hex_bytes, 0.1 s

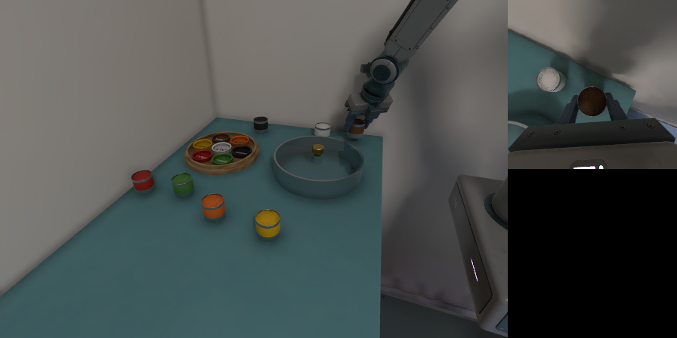R 298 376 785, -7 90 43, 99 0 16, 49. Base. Camera 1294, -3 55 83, 100 5 0

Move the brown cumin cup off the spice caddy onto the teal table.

87F72178280E7FF7E8A56800800800
